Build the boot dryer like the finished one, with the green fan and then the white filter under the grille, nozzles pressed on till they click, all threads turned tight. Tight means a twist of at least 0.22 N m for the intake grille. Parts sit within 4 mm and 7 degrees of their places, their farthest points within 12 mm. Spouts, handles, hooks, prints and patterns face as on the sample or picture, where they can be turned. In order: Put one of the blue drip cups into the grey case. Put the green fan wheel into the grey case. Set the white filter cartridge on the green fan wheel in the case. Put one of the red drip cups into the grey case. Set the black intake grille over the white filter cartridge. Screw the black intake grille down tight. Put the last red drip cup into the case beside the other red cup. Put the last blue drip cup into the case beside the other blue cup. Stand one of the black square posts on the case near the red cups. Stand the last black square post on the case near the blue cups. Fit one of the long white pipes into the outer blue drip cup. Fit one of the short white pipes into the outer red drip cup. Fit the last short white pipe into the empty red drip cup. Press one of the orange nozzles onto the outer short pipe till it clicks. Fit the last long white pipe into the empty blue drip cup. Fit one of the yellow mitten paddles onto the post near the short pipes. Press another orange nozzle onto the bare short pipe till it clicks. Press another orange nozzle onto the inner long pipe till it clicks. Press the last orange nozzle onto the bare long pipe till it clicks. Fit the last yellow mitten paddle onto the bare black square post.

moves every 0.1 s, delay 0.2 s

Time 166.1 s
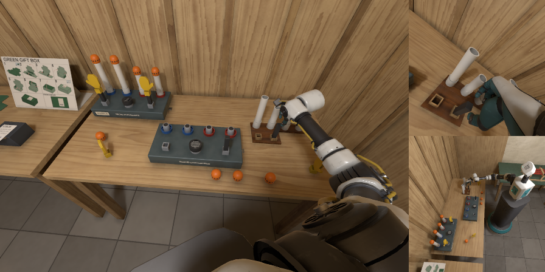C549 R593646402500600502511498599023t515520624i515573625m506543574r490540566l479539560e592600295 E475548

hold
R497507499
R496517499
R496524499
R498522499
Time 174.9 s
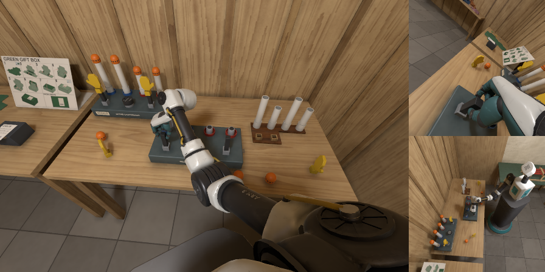C549 R455645375498600500401498511011t518527624i517561626m506545563r490543556l478542551e505611303 E475548

R500464498t498498501i498507500m500500506r500498507l501498506
R499475499t499501500i499501500m500500506r500500504l501499503
Rm500500505r500500504l500500503
Rm500499504l500500502
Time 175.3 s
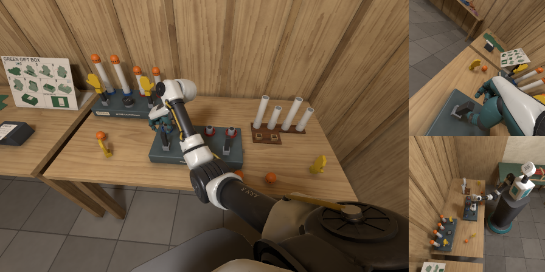C549 R455633376498600501401498511022t516521624i515572625m506544569r490541561l478540556e504609305 E475548

Rm500500502r500500502
Rt499500500r500500502
Rt499499501i500502501m500500502
Rt499492502i501510502m499500509r500500504l501500502
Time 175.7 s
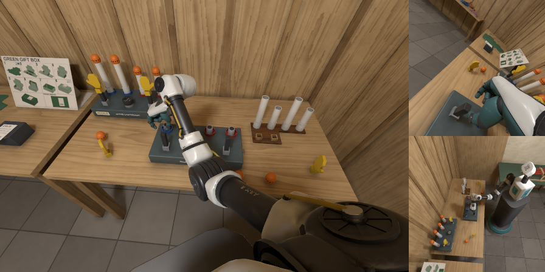C549 R455632375498600500401498511020t515522624i515571625m506544574r490541565l478539558e504608305 E475548

Rt500480502i502519502m498513534r500500525l502497514
Rt500472499i502527499m497542547r497525551l500508538
Rt500474497i502524497m498555540r497559550l495540547
Rt500484497i504514497m500545517r497560529l491566528
Rm501527502r501536507l492556505
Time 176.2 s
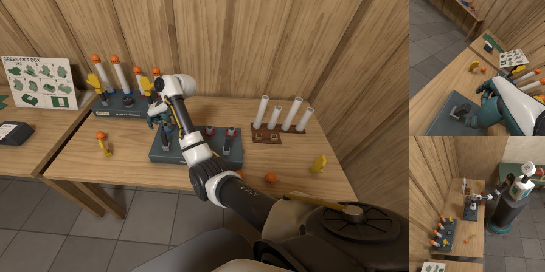C549 R455632375498600500401498511068t515499626i517596627m504567618r488550606l479539587e504608305 E475548

Rr501515498l499526494
Rm500506499r501508499l501508496
Rl501503498 B503498500
B511494500
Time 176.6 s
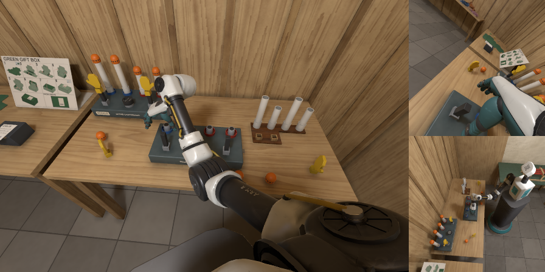C549 R455632375498600500401498511096t515488623i521606624m504605625r488602622l472602604e504608305 E475548

B521489500
B527487500
B525488500
B515493500
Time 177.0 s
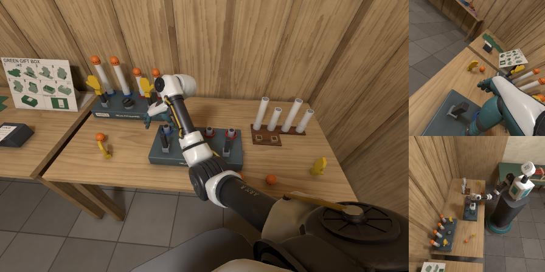C548 R455631376498600501401498511096t515488623i521605624m504606625r488607622l473602604e504608309 E475548

hold
R499493489
hold
hold
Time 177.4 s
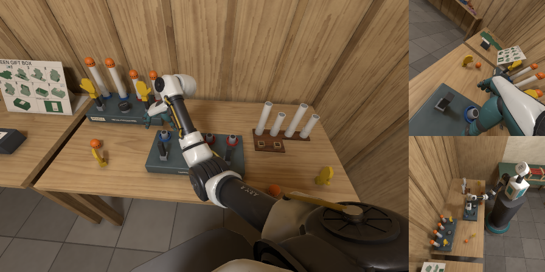C549 R455632374498600500401498511096t515488623i521605624m504606625r488607622l473602604e504609301 E475548

hold
hold
hold
hold
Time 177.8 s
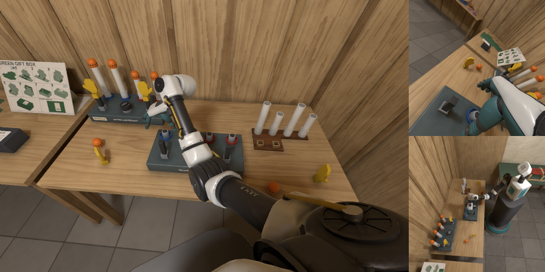C549 R455632376498600500401498511096t515488623i521605624m504606625r488607622l473602604e504608306 E475548

hold
hold
hold
R514498501500504500500t500513501i500493501m500491500r500492500l500492504
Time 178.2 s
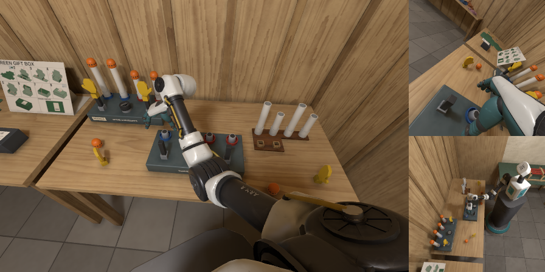C549 R455631375498600500401498511096t515488623i521605624m504606625r488607622l473602604e504608305 E475548

R529497504500508500500t500516501i500488501m500487500r500488500l500489505
R548496504500513500500t500514500i500486500m500487500l500489504
R556495503500515500500t500512500i500489500m500488500r500489499l500489502
R562494502500517500500t500507500i500488500m500488500r500489500
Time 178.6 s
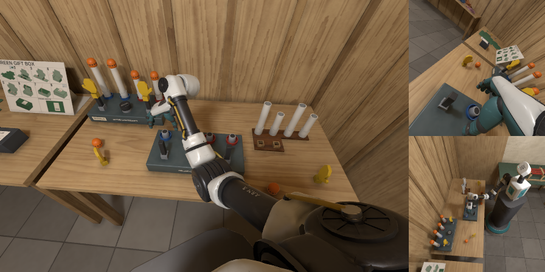C549 R462631376498600500402498517079t515501624i521595626m504596625r488597622l473593608e511612304 E475548

R563494502500517500500t500507500i500494500m500488500r500489500l500494500
R563494502500517500500t500505500i500495500m500495500r500495500
R562494502500517500500t500500501i501500500m499500500r500494500
R563494502500517499500t500507500i500495500m500499500
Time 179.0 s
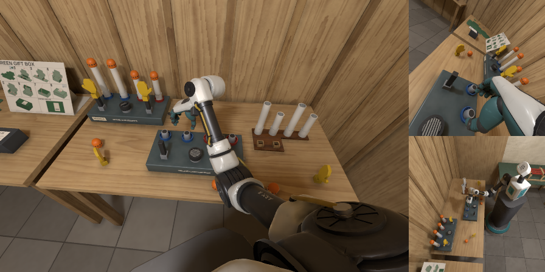C549 R485630378498600501408497538056t515511624i520583625m504581625r488584622l473583609e530619303 E475548

R564494502500517499500t500502500i500497500m500498500
R563494503500517500500t501510499i500495500m500497500
R562494505500517500500t500499500i500499500m500499500
R562493507500517500500
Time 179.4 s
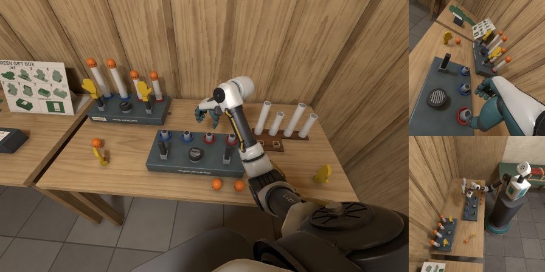C549 R509628379498600502418498558049t515515624i521580625m504580625r488580622l473582609e556619301 E475548

R562493509500517500500i500501500
R562493511500517500500
R561494513500518500500
R561494515500518500500
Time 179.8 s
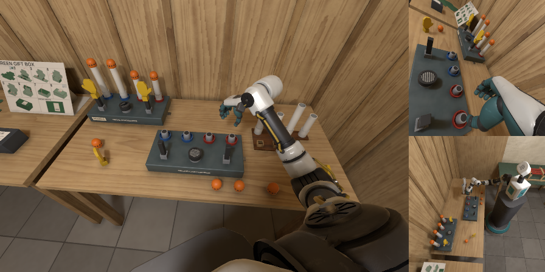C549 R532626383498600502433497574049t515515624i521579625m504579625r488580622l473582609e583608297 E475548

R560494516500517500500
R560494519500517499500
R559494521500517499500
R559494522500518500500
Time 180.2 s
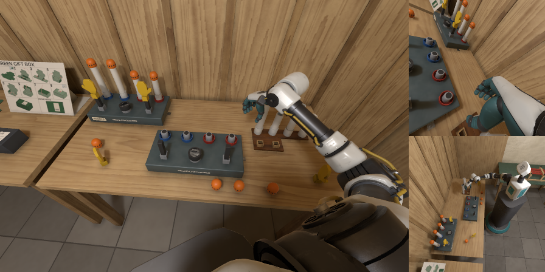C549 R555625389499600502452498588050t515514624i521579625m504579625r488580622l473582609e600590294 E475548

R559495522500518500500
R558495523500517499500
R558496524501517499500
R558497523501517499500
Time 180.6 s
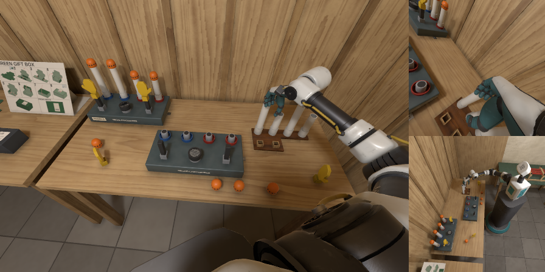C549 R578623397499600502473498596050t515514624i521579625m504579625r488580622l473582609e603584295 E475548

R557498522500517499500
R551499518500515500500
R543500515500513500500
R532501509500510499500
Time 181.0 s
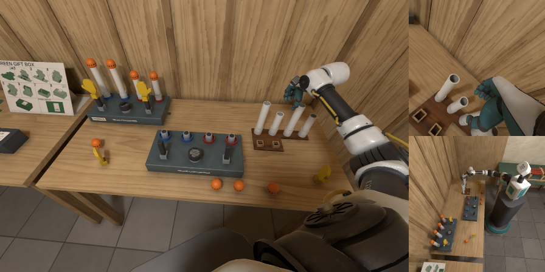C549 R600622406499600502495498600050t515514624i521579625m504579625r488580622l473582609e595587303 E475548

R521501505500506499500
R511501502500503499500
R505499501500502499500
hold
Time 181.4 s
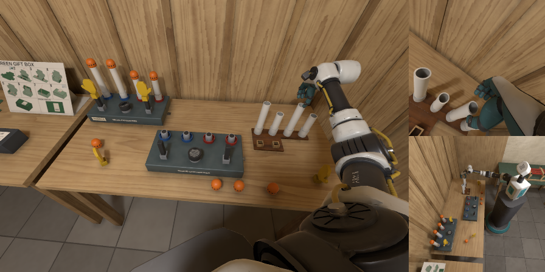C549 R612623410499600502507498600050t515514624i521579625m504579625r488580622l473582609e590587308 E475548

hold
hold
hold
hold
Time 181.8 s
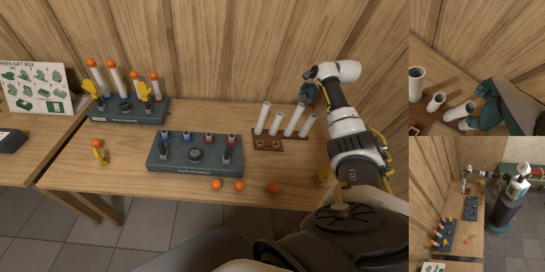C549 R613623411500600502508498600050t515514624i521579625m504579625r488580622l473582609e589587309 E475548

R498498497
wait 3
R498510497
R497523496501500500500
R497537496
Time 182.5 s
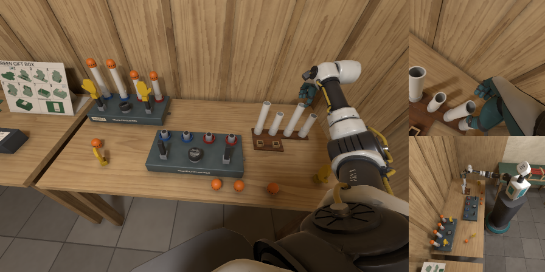C549 R613623411500600502508498600050t515514624i521579625m504579625r488580622l473582609e589587309 E475548

R498540498
R498539498
R498533498
R499525498
